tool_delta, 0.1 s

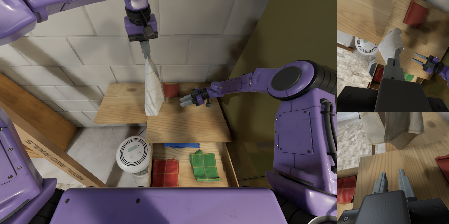R 87 523 446, -85 52 0, 0 0 100, 26. L -85 230 447, 0 98 21, 98 -4 20, 2. Base. Head 0 54. Camera 1531, 0 81 58, 100 0 0

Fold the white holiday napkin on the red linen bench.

R509504502497502502500 L499500499500500486498 E500499
